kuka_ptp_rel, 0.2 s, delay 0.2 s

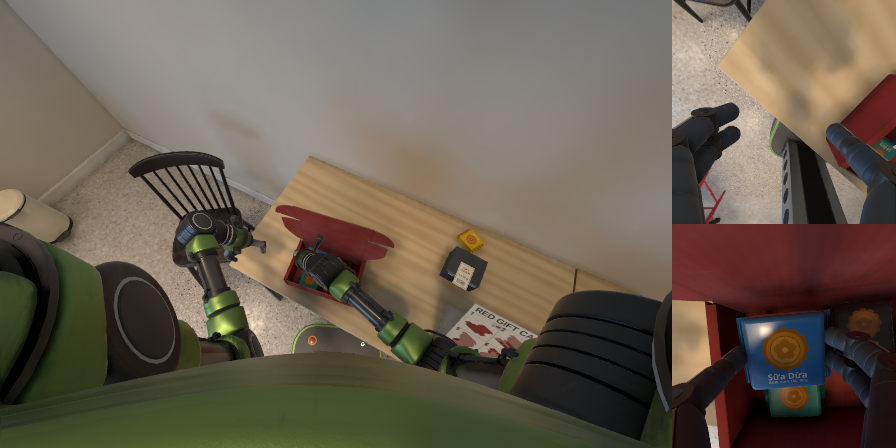R joints -51 -7 93 2 -38 148, 393 100 900, 38 -3 -92, -25 -96 -7, 66, tips 0 -40 145, 12 43 147, -12 44 147. L joints 31 -8 105 40 -105 82, 381 321 943, 0 0 -100, 26 -96 0, 78, tips 0 48 145, 12 -48 147, -12 -47 147. Torso joints 798. Base. Camera 95 5 1783, 44 3 -90, 7 -100 0

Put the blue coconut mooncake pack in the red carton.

R: PTP_REL {A1 0.37, A2 0.90, A3 -3.61, A4 0.89, A5 2.66, A6 -1.13}
R: GRIP(51.5)
L: GRIP(78.0)
